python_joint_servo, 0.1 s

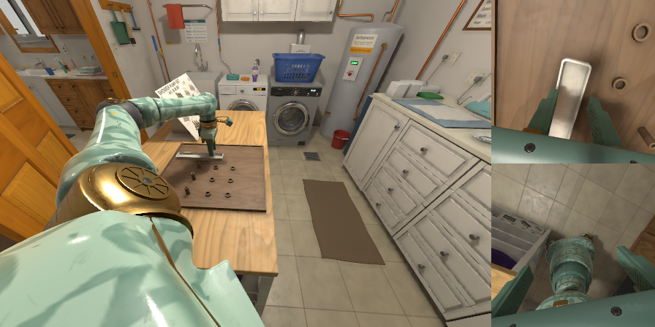R joints 129 32 -99 106 152 -110 108, 432 -115 260, 0 0 -100, 0 -100 0, 110. L joints 51 92 -53 76 122 -95 -25, 362 663 58, -1 1 -100, -61 -79 0, 39. Torso joints 298. Base. Head 55 39. Camera 131 70 484, 45 63 -63, 82 -57 0
right.servo_j([2.251, 0.555, -1.720, 1.853, 2.654, -1.924, 1.888])
right.gripper.move(0.110)
left.servo_j([0.888, 1.597, -0.928, 1.318, 2.130, -1.667, -0.428])
left.gripper.move(0.039)
torso.move(0.298)
base.move(0.000, 0.000, 0.000)
head.move(0.959, 0.683)

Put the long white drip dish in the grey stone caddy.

left.servo_j([0.880, 1.608, -0.937, 1.325, 2.133, -1.648, -0.443])
